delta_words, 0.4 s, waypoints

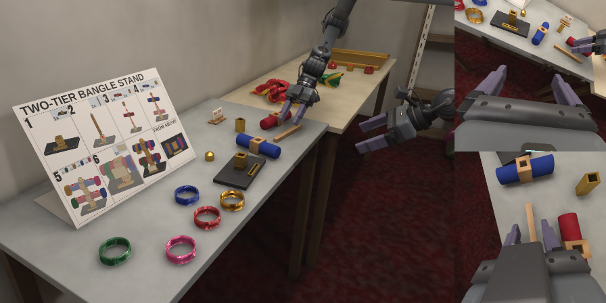R 223 470 1127, -44 74 -50, -75 0 66, 46. L 367 394 827, -72 58 39, 37 -15 92, 94. Base. Camera 532, 0 47 88, 100 -1 0

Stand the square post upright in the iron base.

R left 4 down 43 near 5 tipaway 0 L right 0
